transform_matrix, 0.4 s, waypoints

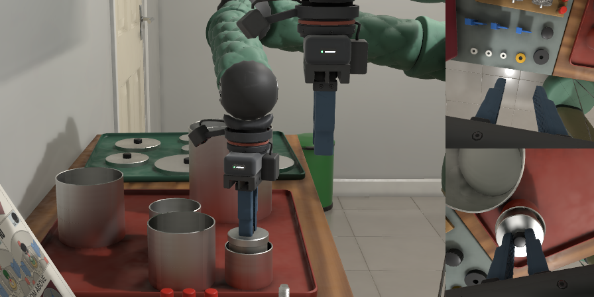R 551 398 95, 0 1 -100, -17 -98 0, 16. L 451 636 287, 0 0 -100, 1 -100 0, 38. Base. Camera 486 1470 479, 9 -97 -24, -100 -9 0
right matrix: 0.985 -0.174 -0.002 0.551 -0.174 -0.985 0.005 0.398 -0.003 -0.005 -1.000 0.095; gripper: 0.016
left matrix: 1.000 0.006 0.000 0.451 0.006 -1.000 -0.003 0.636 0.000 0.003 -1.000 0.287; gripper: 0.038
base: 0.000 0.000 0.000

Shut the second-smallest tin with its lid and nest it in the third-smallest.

right matrix: 0.985 -0.173 0.000 0.550 -0.173 -0.985 0.006 0.398 -0.001 -0.006 -1.000 0.063; gripper: 0.031
left matrix: 1.000 0.006 0.000 0.451 0.006 -1.000 -0.004 0.636 0.000 0.004 -1.000 0.287
